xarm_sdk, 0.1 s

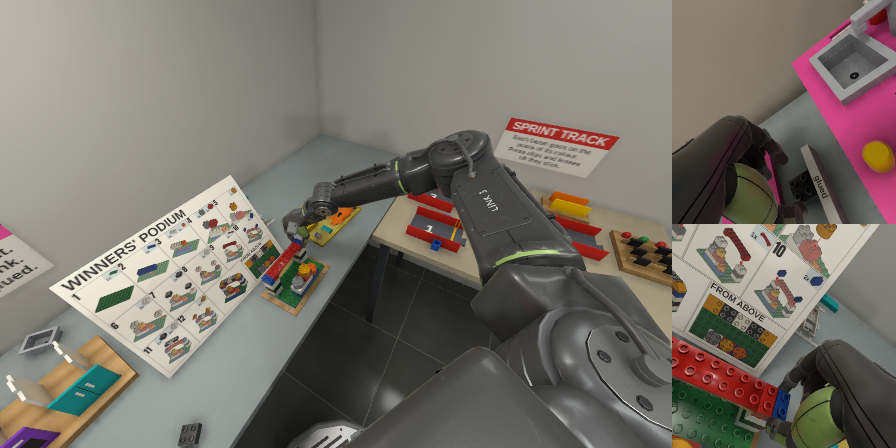R 587 -191 871, -3 0 -100, 91 42 -3, 14, tips 13 26 124, 15 66 125, 7 45 63, -10 43 56, -22 42 51. L 340 708 839, 1 0 -100, 54 -84 1, 27, tips 15 -17 124, 16 -75 125, 6 -43 74, -10 -40 66, -21 -39 60. Base. Camera 95 -39 1438, 62 -36 -70, -50 -87 0
right.set_servo_cartesian([586.7, -190.7, 870.8, -178.2, -0.8, 115.0])
right.set_gripper_position(124)
right.move_thumb(13.4, 26.4, 123.6)
right.move_index(15.5, 66.0, 125.0)
right.move_middle(6.7, 44.9, 62.6)
right.move_ring(-10.0, 43.2, 55.8)
right.move_little(-22.0, 42.0, 50.6)
left.set_servo_cartesian([340.0, 707.9, 838.5, 179.5, -0.3, 32.7])
left.set_gripper_position(238)
left.move_thumb(14.9, -17.4, 124.2)
left.move_index(15.5, -75.2, 125.2)
left.move_middle(6.5, -43.4, 74.0)
left.move_ring(-9.9, -40.1, 66.3)
left.move_little(-21.0, -38.7, 59.8)
base.move(0.0, 0.0, 0.0)

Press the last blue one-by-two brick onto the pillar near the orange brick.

right.set_servo_cartesian([586.1, -189.0, 871.9, -178.2, -0.8, 115.0])
right.set_gripper_position(0)
right.move_thumb(19.3, 63.5, 107.7)
right.move_index(21.9, 30.1, 108.0)
right.move_middle(6.8, 44.9, 62.5)
right.move_ring(-10.1, 43.4, 55.6)
right.move_little(-21.3, 41.1, 51.2)
left.set_servo_cartesian([339.9, 707.9, 838.4, 179.5, -0.3, 32.7])
left.set_gripper_position(239)
left.move_thumb(15.4, -16.8, 124.9)
left.move_index(15.5, -75.4, 125.3)
left.move_middle(6.5, -43.3, 73.2)
left.move_ring(-9.9, -39.9, 65.6)
left.move_little(-20.7, -38.7, 59.9)
base.move(-0.1, 0.0, 0.0)
